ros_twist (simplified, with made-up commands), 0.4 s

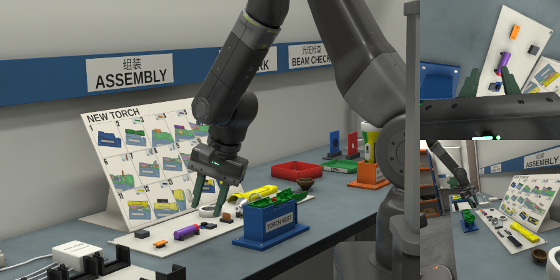R 362 374 887, 16 29 -94, 18 93 32, 38. Base. Camera -919 222 1240, 98 11 -16, 10 -99 -4

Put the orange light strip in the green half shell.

twist: {linear: {x: -0.011, y: 0.035, z: -0.013}, angular: {x: 0.26, y: 0.21, z: -0.64}}
gripper: {position: 0.038}
cmd_vel: {linear: {x: 0.000, y: 0.000}, angular: {z: 0.000}}
